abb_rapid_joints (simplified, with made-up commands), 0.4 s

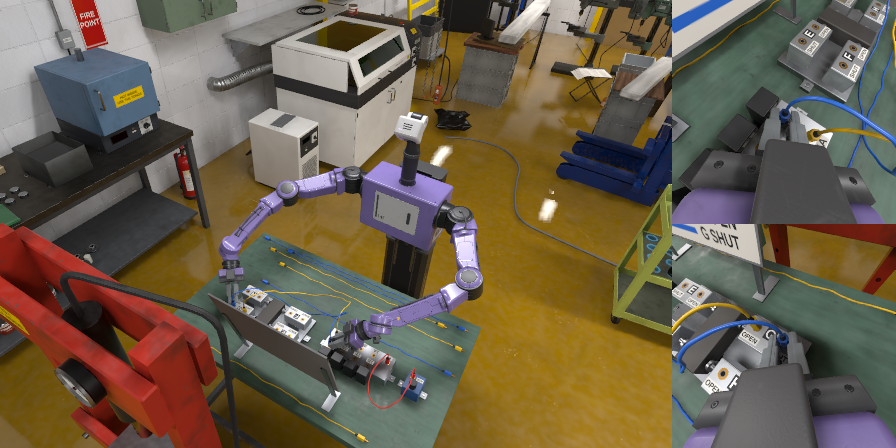R joints 86 46 70 46 -10 -52 -62, 722 -369 927, 57 53 -63, 68 -73 0, 15. L joints 81 36 79 77 -54 -31 -32, 649 55 910, 39 -68 -63, -87 -49 -1, 15. Torso joints 766. Base. Camera 1423 556 2244, -64 -42 -64, -56 83 2
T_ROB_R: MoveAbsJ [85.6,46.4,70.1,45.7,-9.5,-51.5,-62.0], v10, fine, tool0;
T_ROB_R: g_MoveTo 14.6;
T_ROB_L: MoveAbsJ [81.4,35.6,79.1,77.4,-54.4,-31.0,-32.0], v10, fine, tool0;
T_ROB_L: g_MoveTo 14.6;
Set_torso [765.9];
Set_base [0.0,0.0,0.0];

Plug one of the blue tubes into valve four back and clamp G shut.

T_ROB_R: MoveAbsJ [85.9,47.0,70.1,46.7,-9.6,-51.5,-62.4], v10, fine, tool0;
T_ROB_R: g_MoveTo 29.6;
T_ROB_L: MoveAbsJ [81.9,35.8,78.6,78.0,-54.7,-30.7,-31.9], v10, fine, tool0;
T_ROB_L: g_MoveTo 29.6;
Set_base [-0.1,0.0,0.0];
